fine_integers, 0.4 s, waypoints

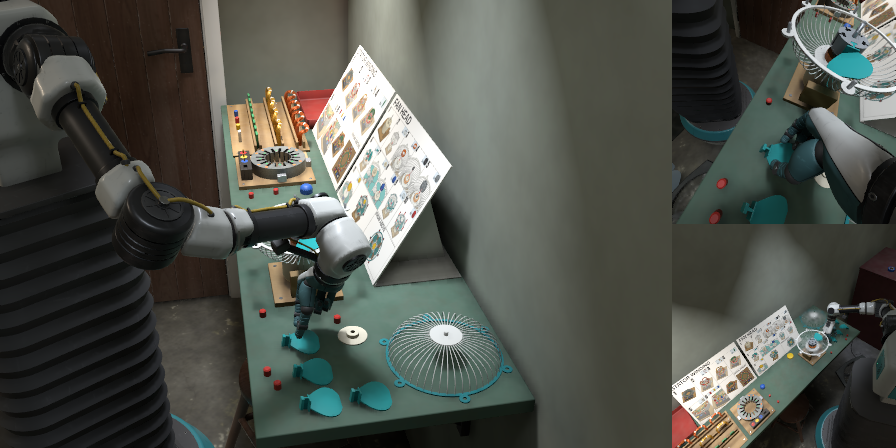R 267 -468 43, -38 -2 -93, 51 83 -22, 17, tips 16 24 125, 15 70 126, 7 44 74, -10 40 66, -21 39 60. Base. Camera -338 -1302 848, 55 67 -50, 77 -64 -1
26672,-46844,4293,-7989,-26549,1844,1748,1557,2421,12461,1474,6988,12580,657,4351,7374,-974,4012,6577,-2148,3913,5970,0,0,0

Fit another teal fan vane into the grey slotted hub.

26254,-46517,4094,-7447,-26576,1703,1703,1545,2432,12461,1457,6947,12576,635,4324,7356,-986,3993,6574,-2097,3911,5913,12,8,-1
